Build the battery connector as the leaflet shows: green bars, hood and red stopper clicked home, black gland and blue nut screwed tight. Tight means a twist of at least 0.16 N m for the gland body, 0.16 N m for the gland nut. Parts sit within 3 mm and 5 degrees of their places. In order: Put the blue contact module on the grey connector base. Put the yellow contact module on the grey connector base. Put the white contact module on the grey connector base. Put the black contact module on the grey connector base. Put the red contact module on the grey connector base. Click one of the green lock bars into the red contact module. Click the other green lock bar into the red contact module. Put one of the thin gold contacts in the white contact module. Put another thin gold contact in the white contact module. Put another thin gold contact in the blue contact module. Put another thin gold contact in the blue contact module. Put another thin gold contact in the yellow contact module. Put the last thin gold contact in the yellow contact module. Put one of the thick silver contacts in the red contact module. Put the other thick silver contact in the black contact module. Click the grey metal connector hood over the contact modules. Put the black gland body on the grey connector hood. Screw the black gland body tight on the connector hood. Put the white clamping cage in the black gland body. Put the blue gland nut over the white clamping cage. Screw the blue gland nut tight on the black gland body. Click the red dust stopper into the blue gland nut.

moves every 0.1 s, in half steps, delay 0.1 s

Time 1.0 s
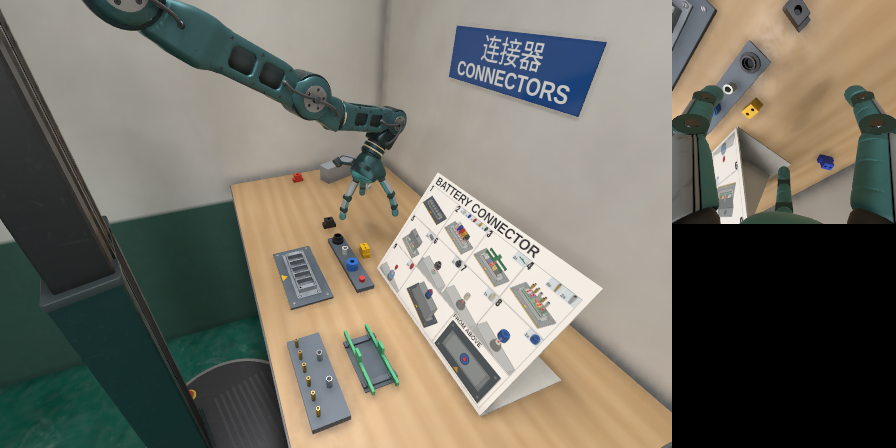C535 R520630457500600500582500557148t500416653i573542653m427542653e483547434

hold
R502498513505486497500
R506494532513466494500
R507486552518442491500
R502476565521422488500
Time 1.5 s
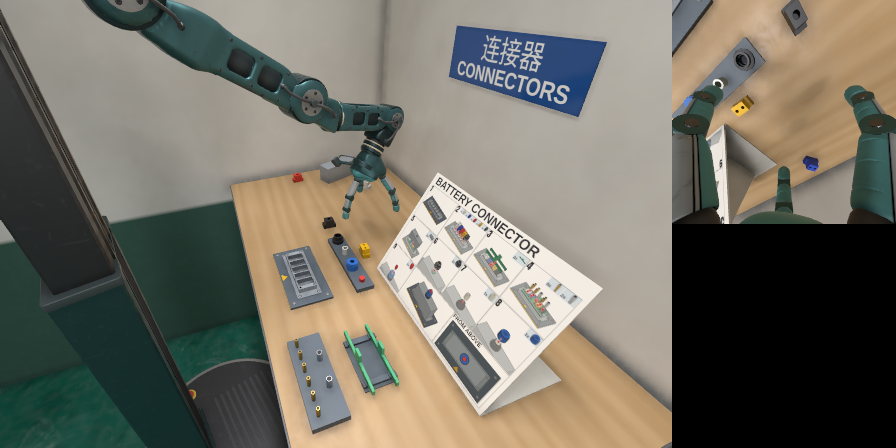C535 R521629461502600506572494569148t500416653i573542653m427542653e481549434

R491470566518410487500
R481462558513408490500
R473456546506406490500
R465452534499406489500
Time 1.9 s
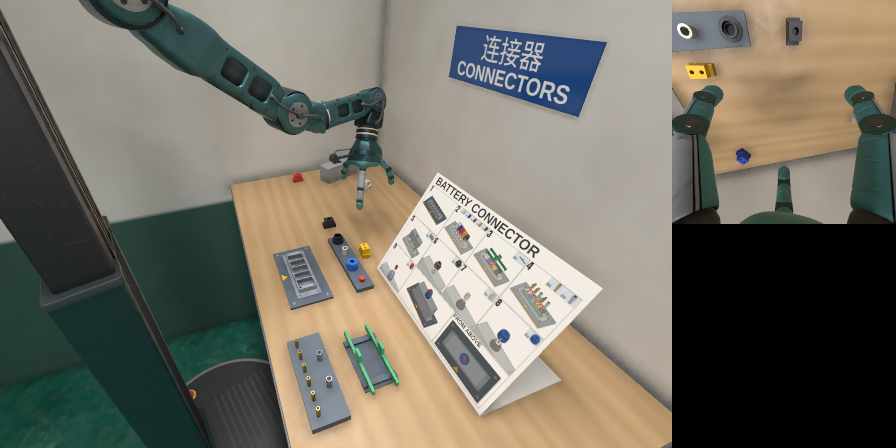C535 R519622475502598519515481597148t500416653i573542653m427542653e472556437

R458448520491406491500
R453442504484406490500
R452440492480408490500
R452442483475412490500
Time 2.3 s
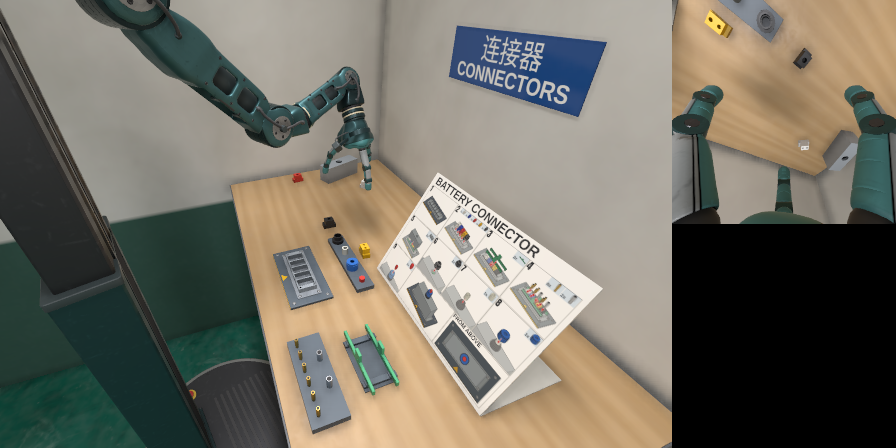C535 R510611478498599511449489586148t500416653i573542653m427542653e461564438

R456454492480410492500
R466472512491408495500
R471488527498406501500
R473494531499404503500
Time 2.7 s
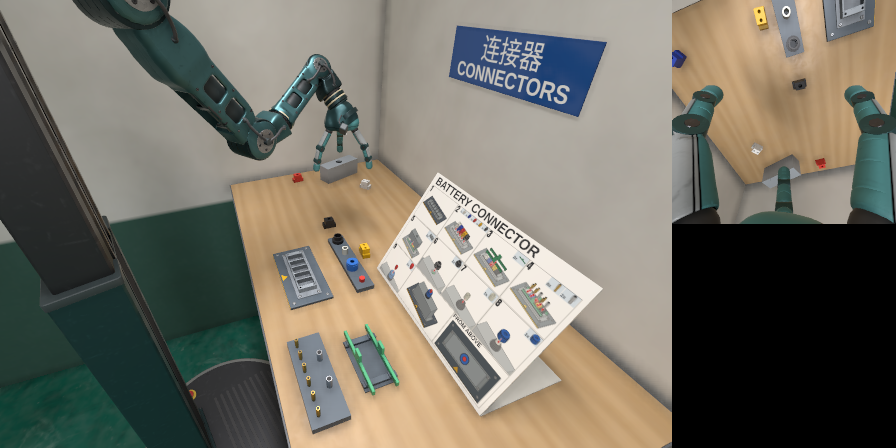C535 R502602478500600500407500538148t500416653i573542653m427542653e451570435

R477498526500420500500
R484502517502446499500
R491504509502468499500
R495502504500484500500
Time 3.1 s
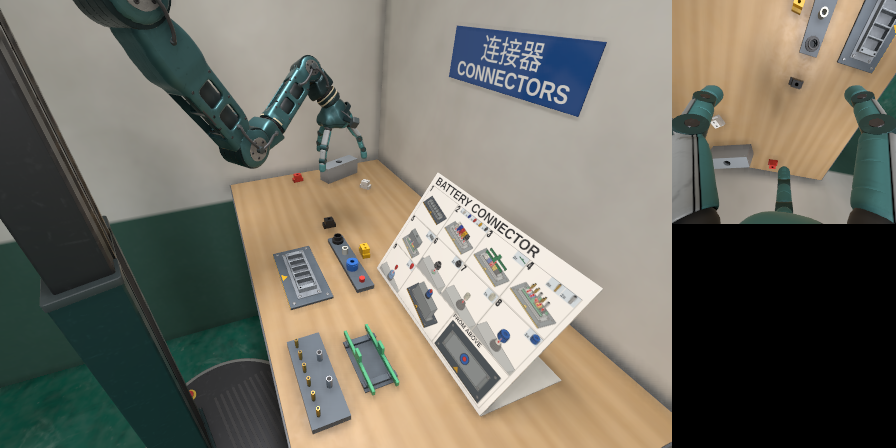C535 R498602482500600500401500488148t500416653i573542653m427542653e447573431

R499502503
hold
R500500500501500502500
hold
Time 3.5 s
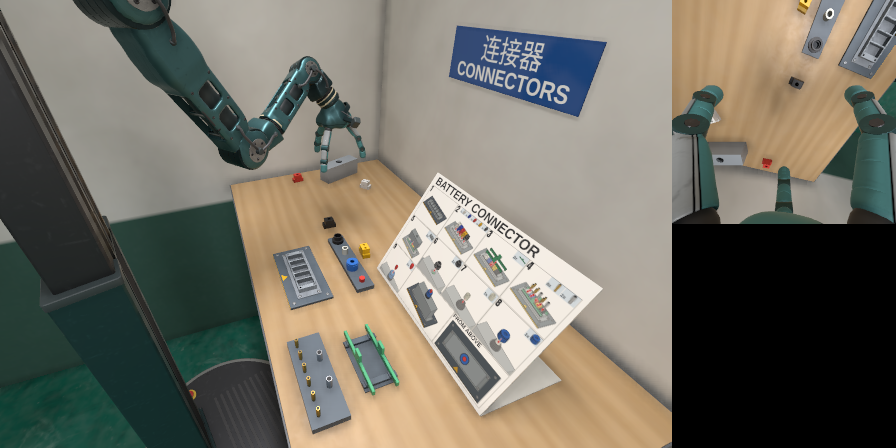C535 R497603483500600500401500483148t500416653i573542653m427542653e447574431

hold
hold
B504500495
B513500482
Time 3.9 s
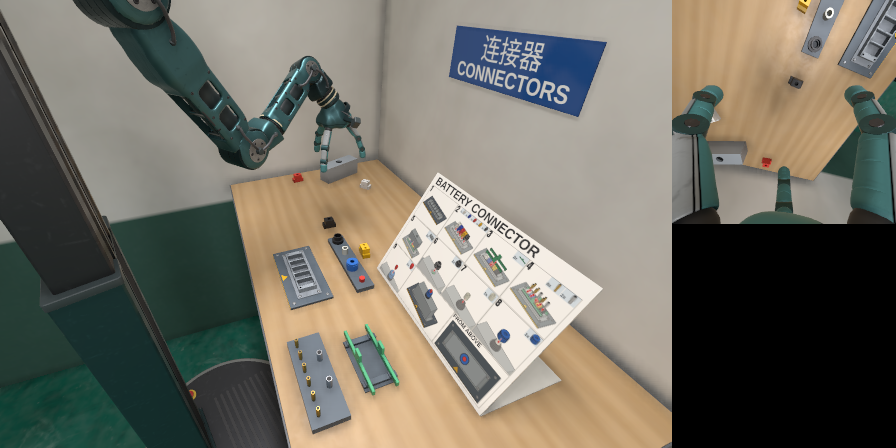C535 R497602483499600500401499483148t500416653i573542653m427542653e447574431

R503502501 B525499464
R510504502 B537498448
B545497437
B549497433
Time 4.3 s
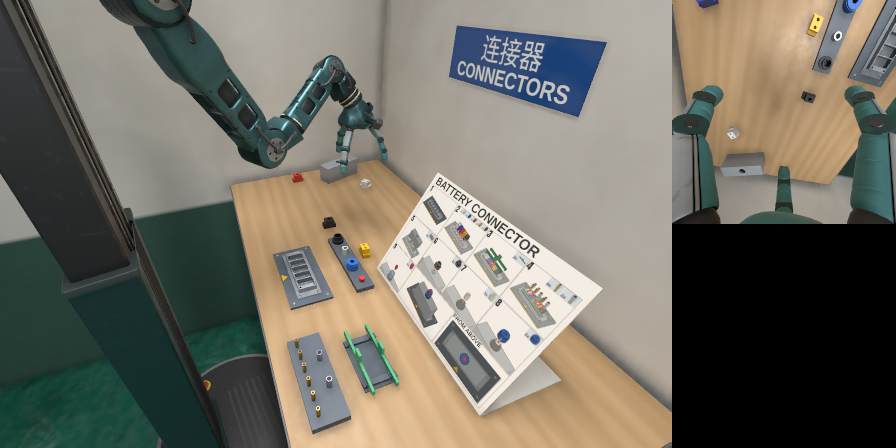C535 R517602478500600500400500495148t500416653i573542653m427542653e459574432

B548497434
B544498440
B536498450
B525499465
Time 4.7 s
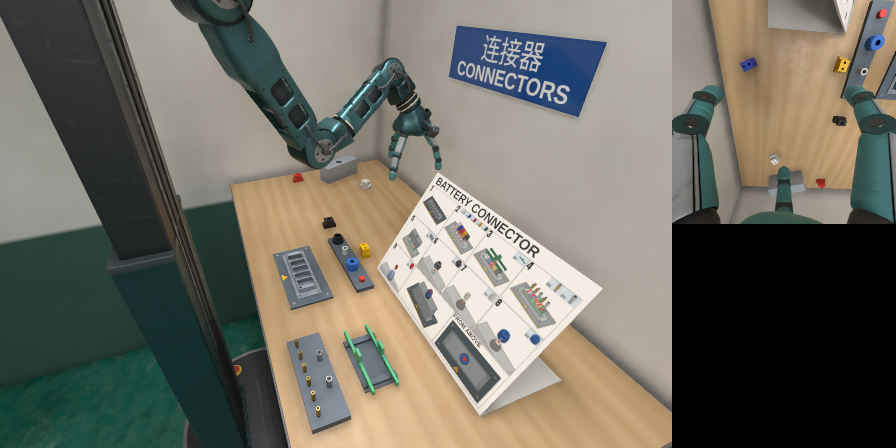C535 R551603465499600500401499513148t500416653i573542653m427542653e484574431

B512499483
R492498502
hold
hold
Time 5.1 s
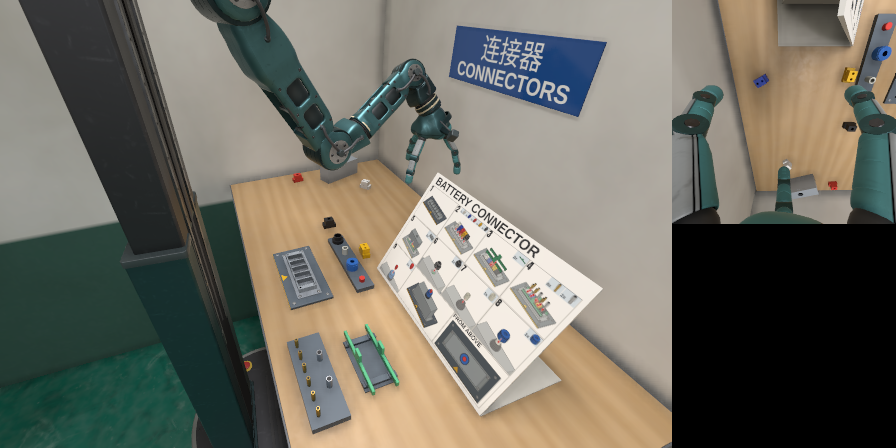C535 R558603461499600500402499518148t500416653i573542653m427542653e493574429

hold
hold
R509502500t500502500i499499500m501499500 B500500500
R508500503t500507500i494496500m506497500
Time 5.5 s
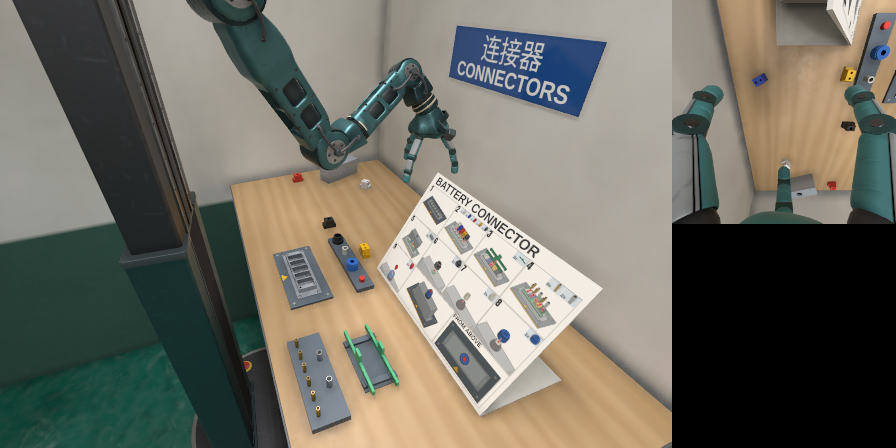C535 R558603461499600500402499518148t500416653i573542653m427542653e493574429

R511502504t500512500i490494500m510494500
R513506505500502500500t500511500i490494500m510494500
R518510505t500508500i491495500m509495500
R520510506t500505500i491495500m509495500
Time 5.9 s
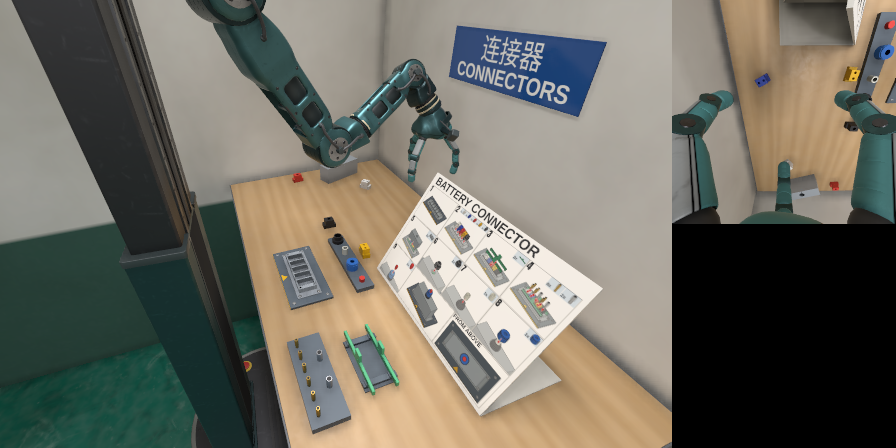C535 R560603462499600500402499518127t500428653i562536653m438536653e494573430

R518512505t500505500i491495500m509495500
R516512506t500506500i491495500m509495500
R516512506t500507500i491495500m509495500
R515510504500502500500t500508500i490494500m510494500
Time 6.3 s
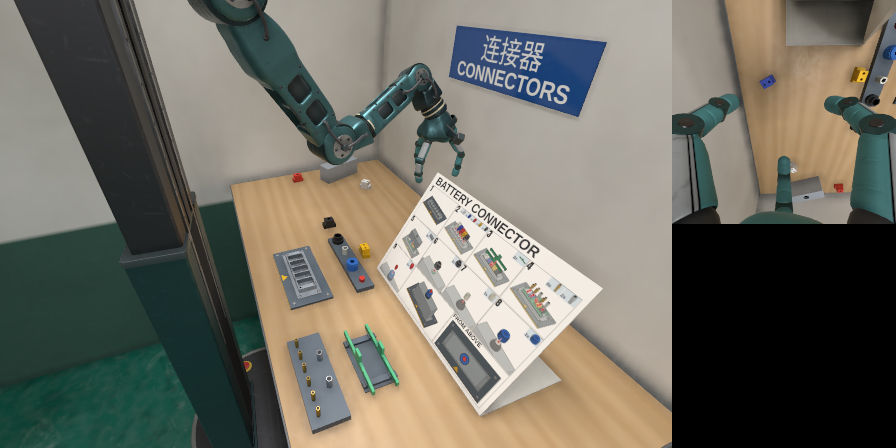C535 R564606463499600500402499518106t500435653i552530653m448530653e496571431

R515512504t500508500i490494500m510494500
R516514506t500508500i490494500m510494500
R516514506t500508500i490494500m510494500
R513514505t500508500i489494500m511494500
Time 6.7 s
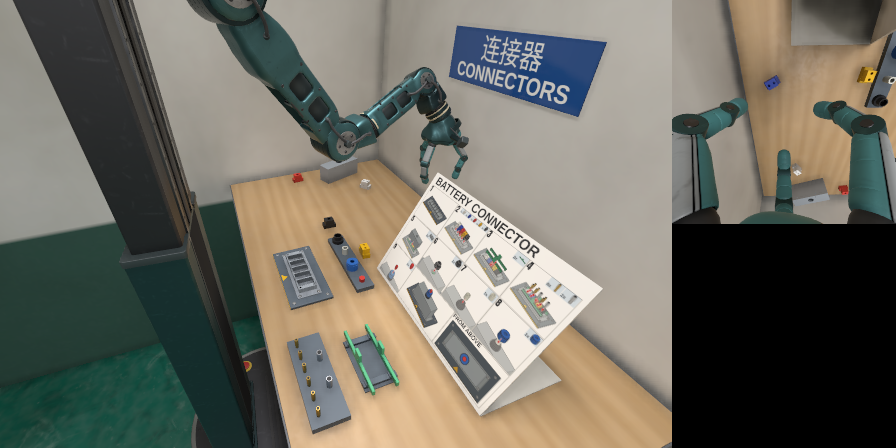C535 R567609464499600500402499519081t500445653i540523653m460523653e498570432

R513514505501502497500t500509500i489494500m511494500
R513514505t500512500i495497500m505497500
R515514504t500512500i495497500m505497500
R514516502t500513500
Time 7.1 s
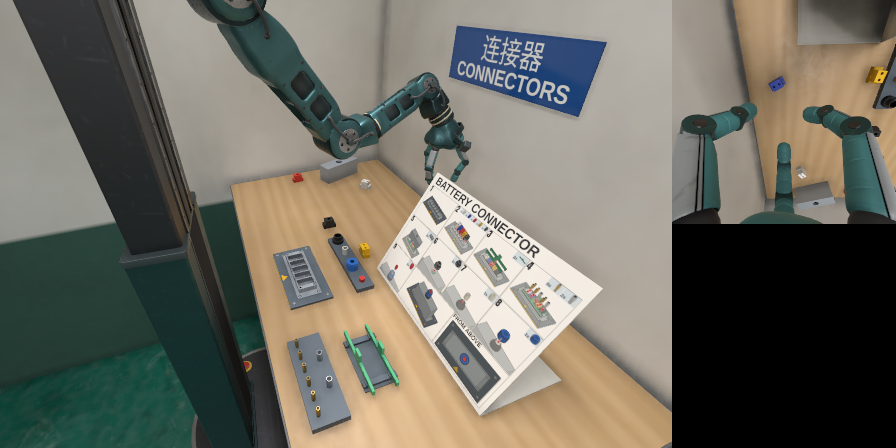C535 R570612465500600500402500520058t500458653i530517653m470517653e500569432

R512518503t500505498i491495497m509495497
R511518504500502500500t500519493i474485488m526485488
R511516504t500502499i498499499m502499499
R512516503t500513497i489494495m511494495
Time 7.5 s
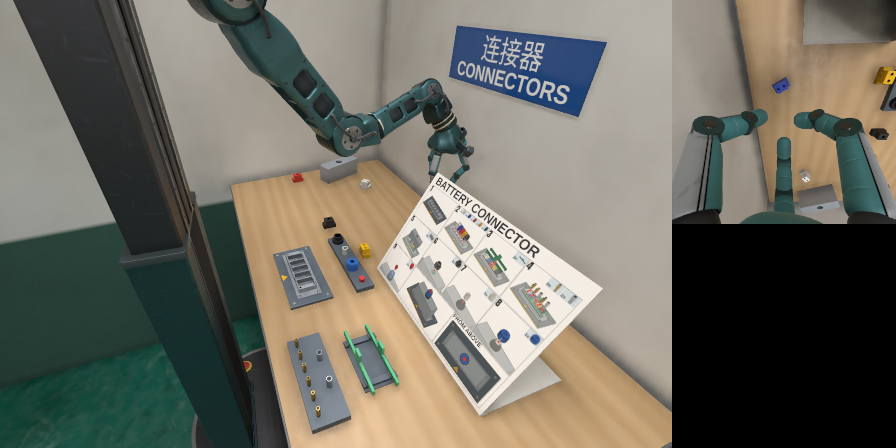C535 R573615466499600500402499521023t500474649i514508647m486508647e501568433

R512516501500500500500t500494504i514508506m486508506
R510518502
R508520503
R508518503
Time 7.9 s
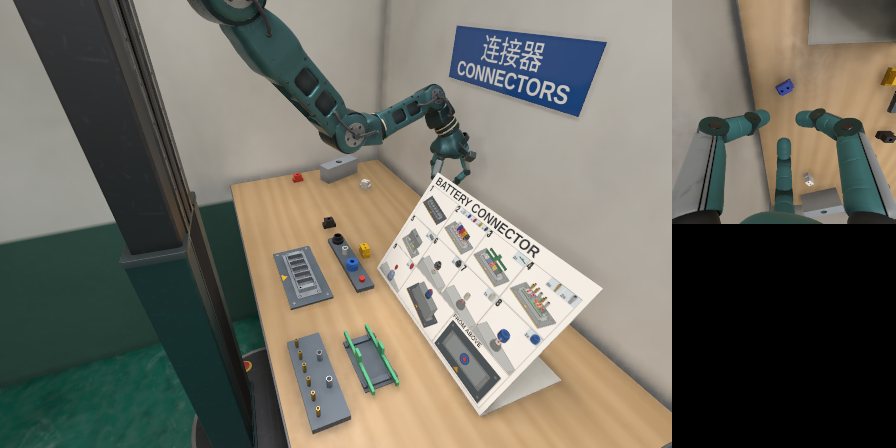C535 R575619466499600500402499521039t500471652i523514652m476514652e503566434

R508518503t500499500i502501500m498501500
R508518503
R505520502500502500500
R505520502
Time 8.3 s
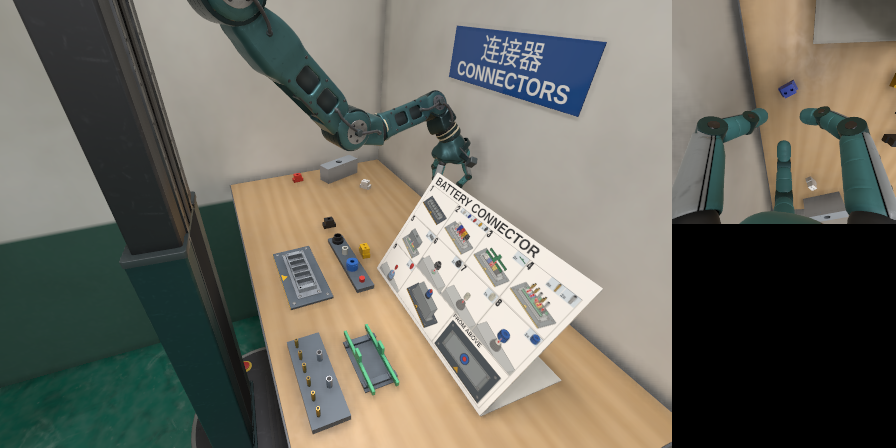C535 R577623467499600500402499521045t500469653i526515652m473515652e504565434

R503520501
R503520501
R503520501
R503520501
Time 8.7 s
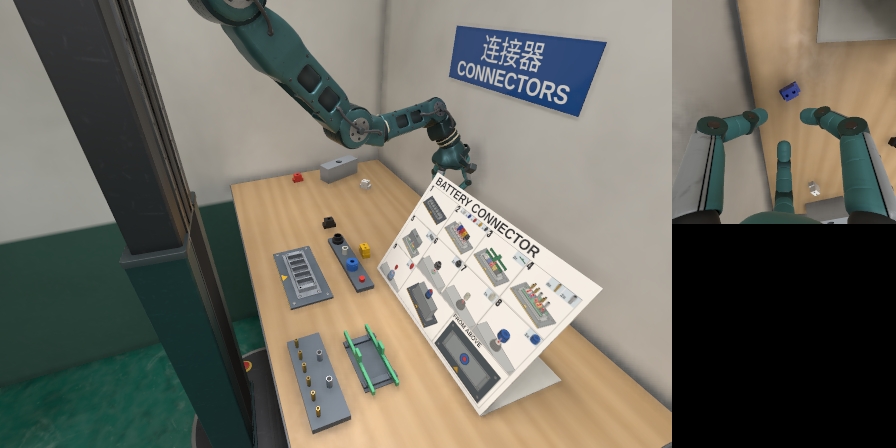C535 R577628467499600500402499522045t500469653i527515652m473515652e505564435

R502516499
R500510500
R500504500
hold
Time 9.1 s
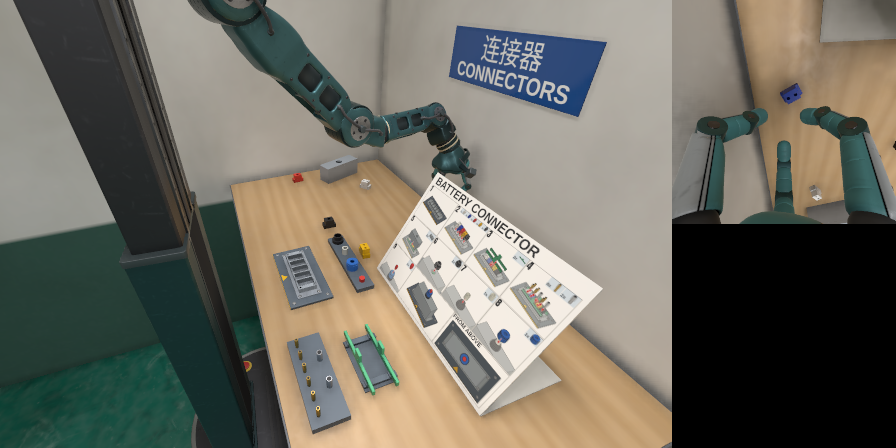C535 R578630467499600500402499522045t500469653i527515652m473515652e506563435

hold
R500506500
R500518500e500516500
R500534500e500534500
R500548500e500544500
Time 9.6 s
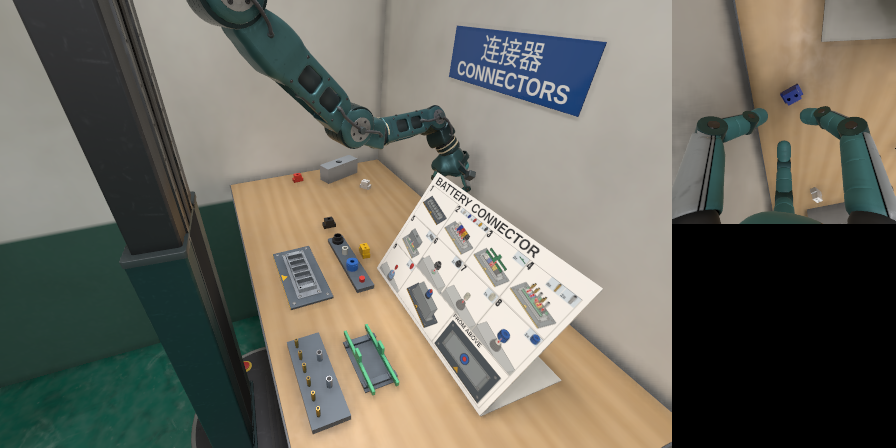C535 R578633467499600500402499522045t500469653i527515652m473515652e506564436

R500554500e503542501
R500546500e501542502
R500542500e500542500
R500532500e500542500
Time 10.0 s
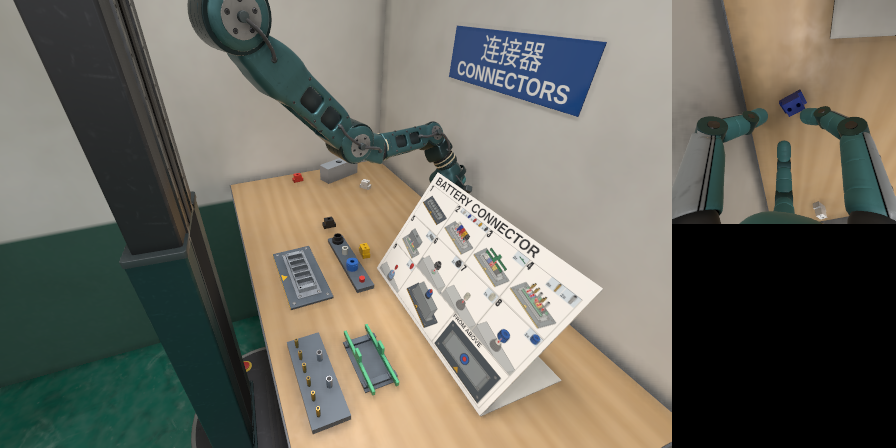C535 R578643467499600500402499522045t500469653i527515652m473515652e506573436

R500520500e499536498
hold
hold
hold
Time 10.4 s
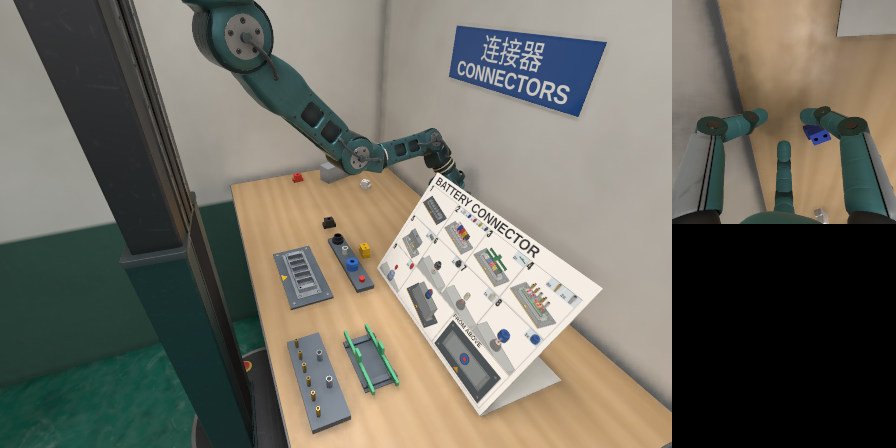C535 R578647467499600500402499522045t500469653i527515652m473515652e506580435

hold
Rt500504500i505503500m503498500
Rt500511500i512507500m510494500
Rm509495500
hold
